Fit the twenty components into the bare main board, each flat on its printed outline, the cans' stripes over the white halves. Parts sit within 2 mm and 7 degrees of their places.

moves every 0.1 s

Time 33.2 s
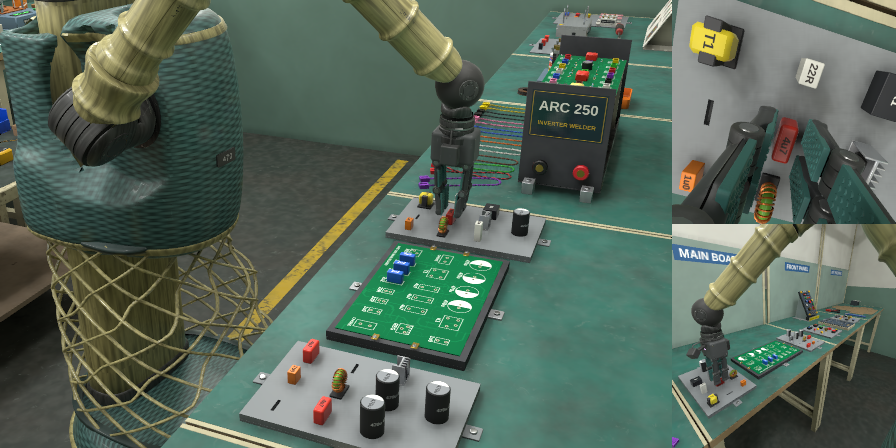C526 R555651585500600500592500461022e466515565

R500510499
R500506500
R500503500
hold
hold
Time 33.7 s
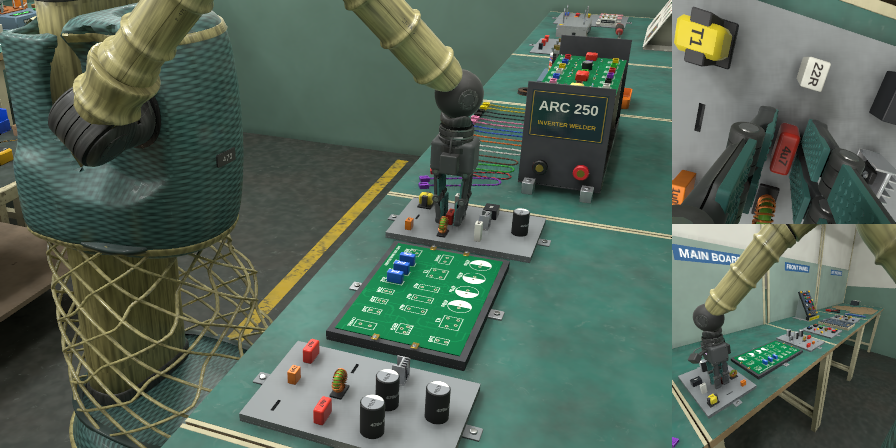C526 R555655585500600500592500461022e468517565

hold
R500500501500500500478
hold
hold
hold
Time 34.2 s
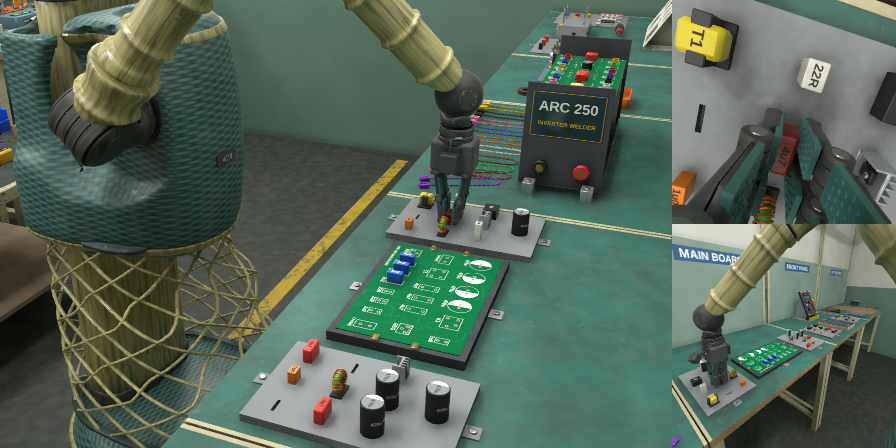C526 R555655585500600500592500461013e468517565

R500495500
R500488500
R500478500
R500469499e484489496
R498470492500495500500
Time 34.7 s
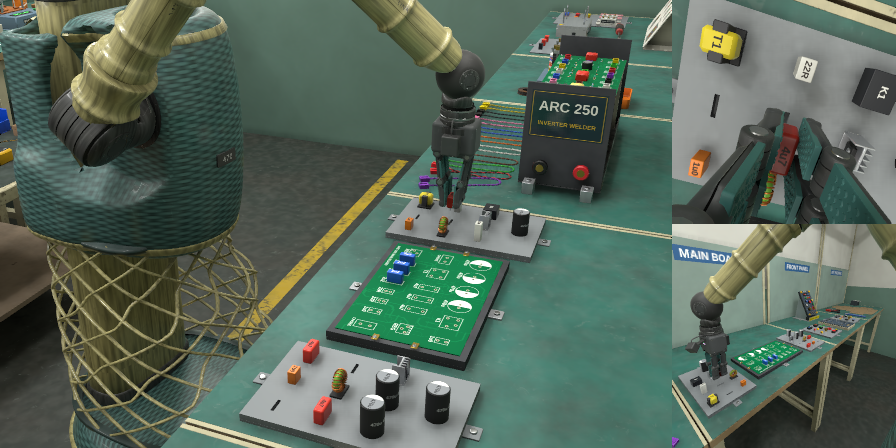C526 R555646585501600500592500461013e463513564

R494481480500487500500
R490492464500476500500
R486498449500466501500e479511440
R483500440500459501500e475518429
R483500436500456500500e471521428
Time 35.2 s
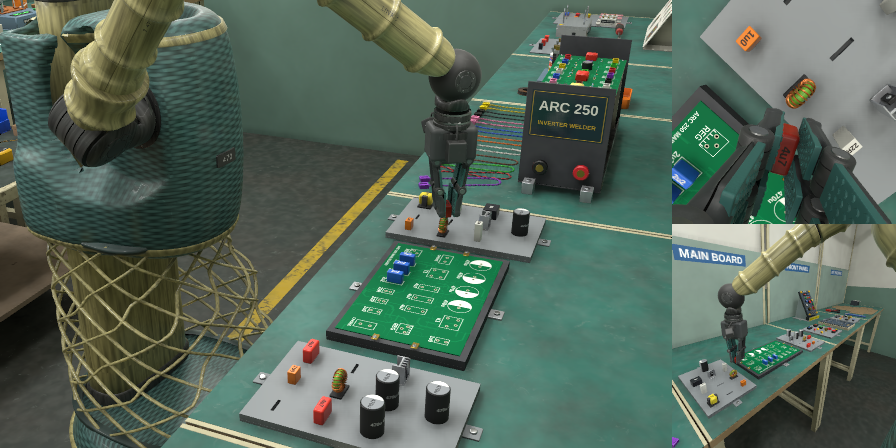C526 R548641560500600501598499519013e452516539

R483500437500455500500e468524433
R482500438499454500500e467527438
R482504438499455500500e467530443
R484507440499458500500e469531450
R487514451499466501500e477529461
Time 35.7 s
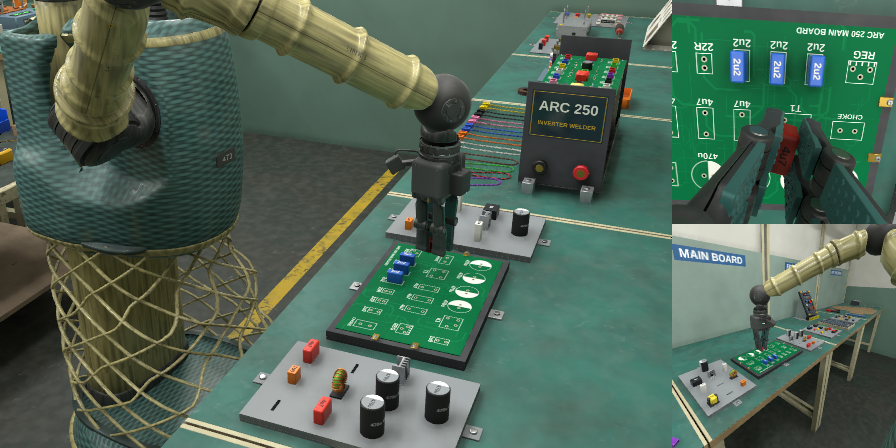C526 R540642530501600501559499581013e434531506

R491519466499477501500
R495520481499487500500
R498515493500494500500
R500508500
hold
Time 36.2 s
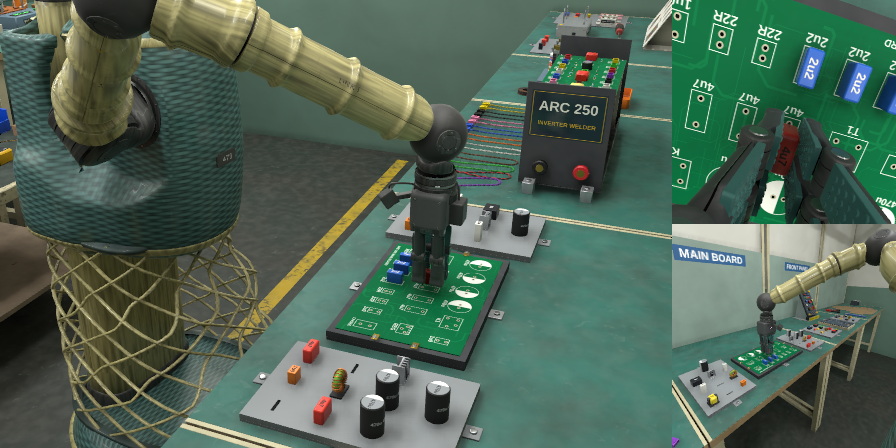C526 R537651519500600501539499592013e432539498

R500500501
hold
hold
R500500501
R500501501
R500503501499500500500
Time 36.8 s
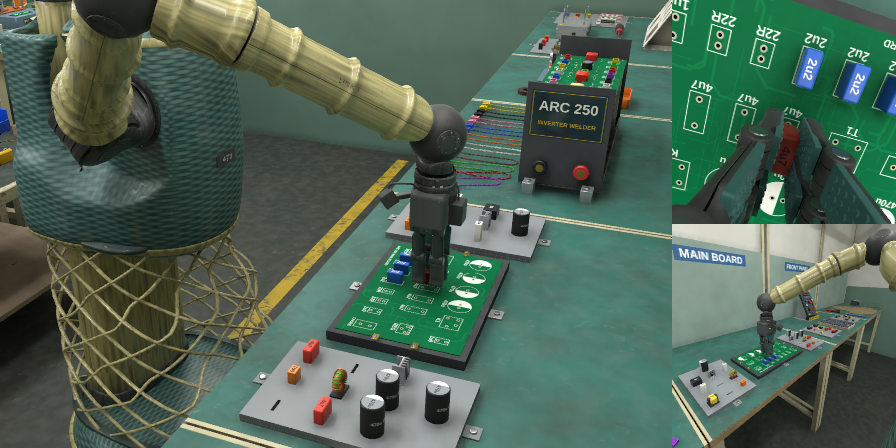C526 R537651520500600501539499592013e432539498

R500504501
R500505501
R500505500
hold
R500501500
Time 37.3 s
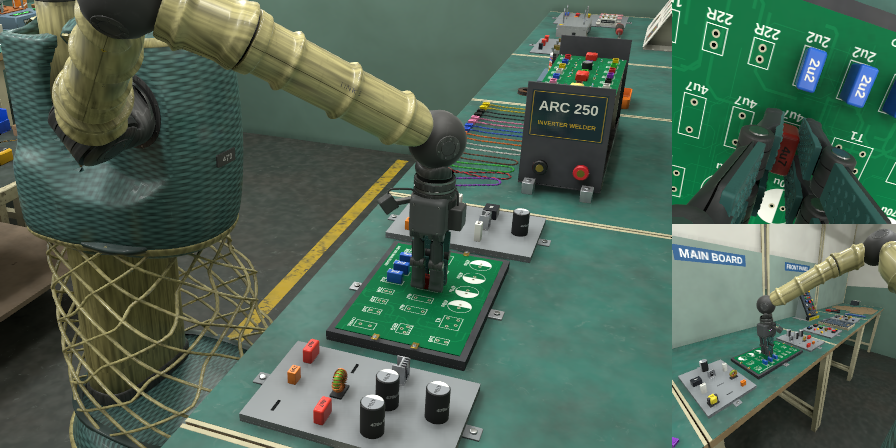C526 R537653520500600500539500592013e433539498

hold
hold
R500501501500500500510
R500501501500500500509
hold
hold
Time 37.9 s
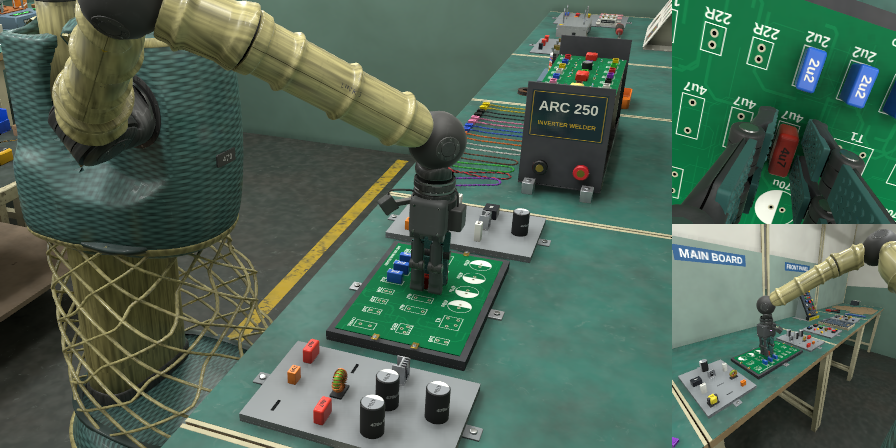C526 R537654520500600500539500592022e433539498

R500496500
R500490500
R500483500500501500500e493496500
R499478499e490495500
R493481493500506500500
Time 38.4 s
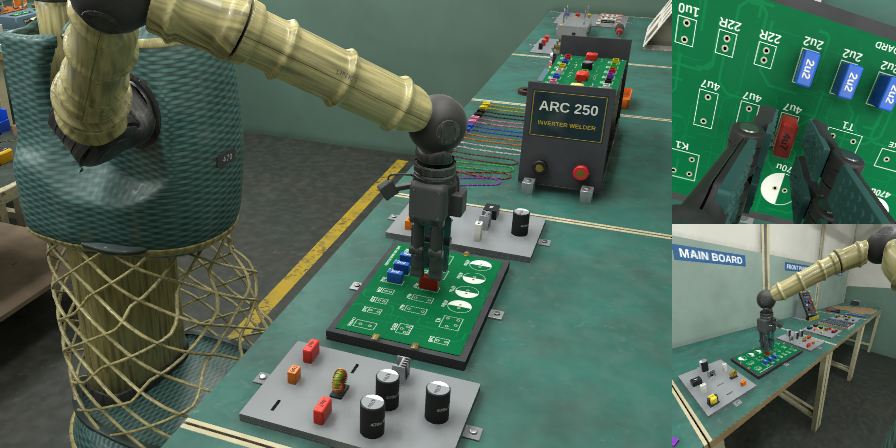C526 R537646519501600500540500591022e430538498

R484490485500515500500
R474497475500525500500
R464499465500534500500e465490495
R458499460500540500500e460490494
R456500458500542500500e461489498
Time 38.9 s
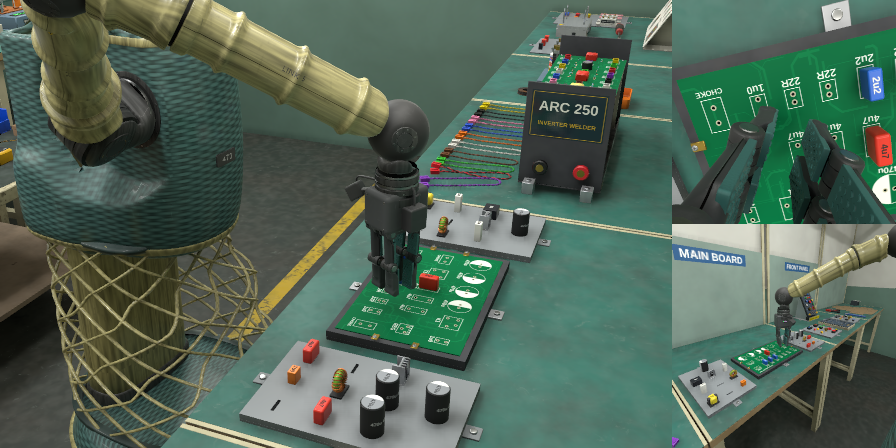C526 R519645502501600500584499554022e414532497

R457500458500543500500e464488502
R457499458500543501500e466488504
R458499459500542501500e469488505
R459500460500541501500e472489506
R464501465499535501500e478491507
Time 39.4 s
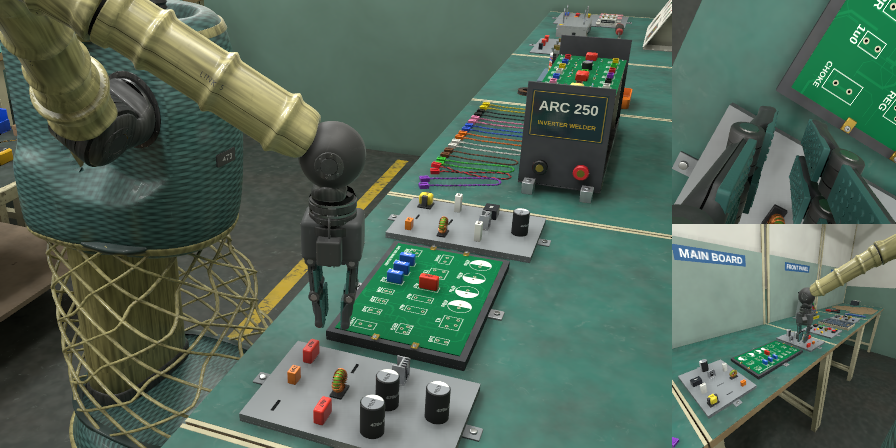C526 R497645479501600501598499479022e396527498

R473502474499525501500
R484503484499515501500
R494505493
R499505499
R500503501500500500500
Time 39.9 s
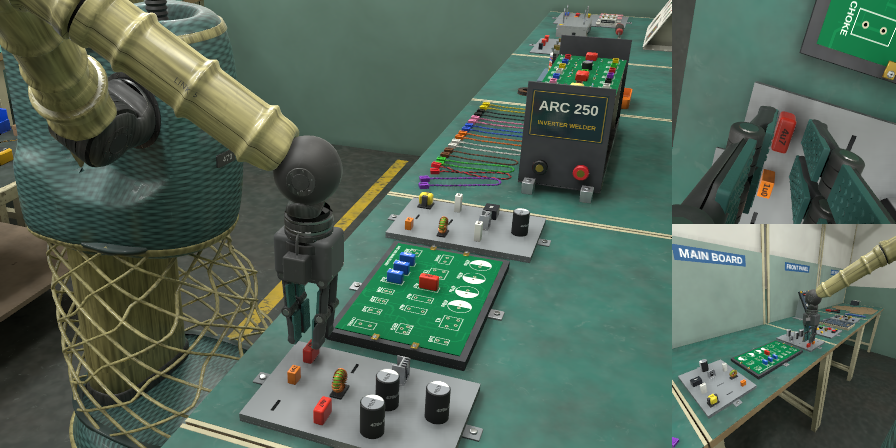C526 R491647473500600500592500461022e392525499

hold
hold
hold
R501505501
R500511501
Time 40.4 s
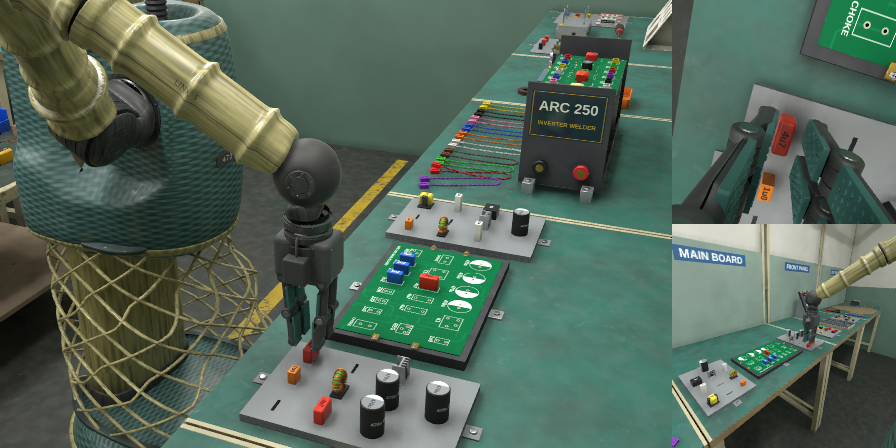C526 R491649474501600500592499461022e392525499

R500515500e505505495
R500514500e505506494
R500511500e504504496
R500506501e502502498
R500502501e501501500
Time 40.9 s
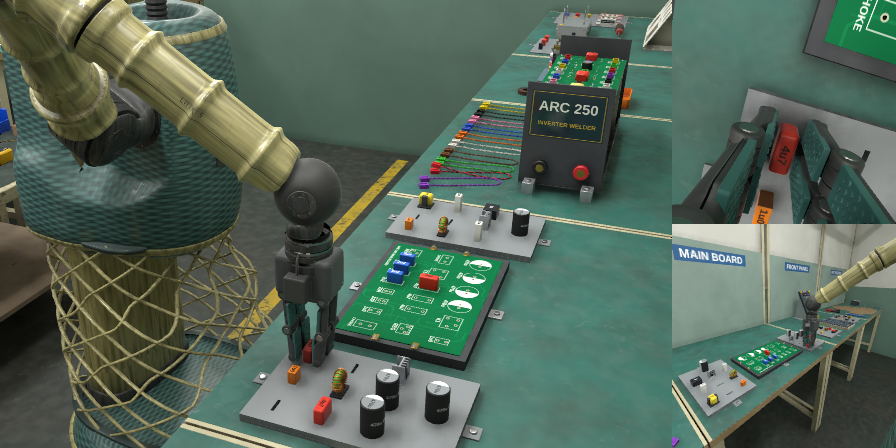C526 R491655474501600500592499461022e395528497

Re500501500
hold
hold
R500499501500500500478
hold
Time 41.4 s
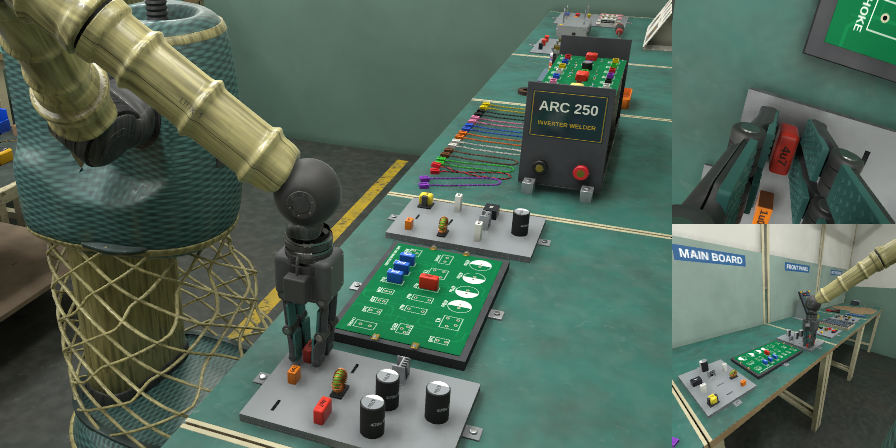C526 R491654474501600500592499461015e395528497

hold
R500500500
R500496500
R500490500
R503485503500496500500
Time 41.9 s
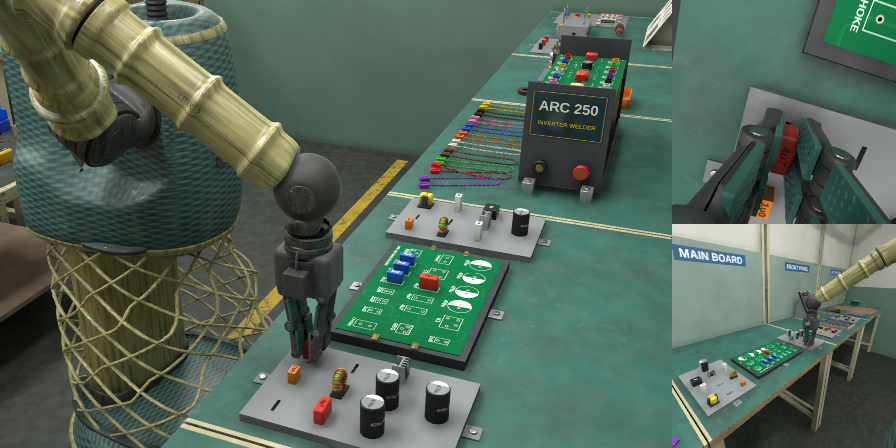C526 R491653474501600500592499461013e394527498

R509484507500490500500
R518488513500479500500e504505496
R528495521500467501500e512512490
R537500527500459500500e521515489
R542501530500455500500e527516490
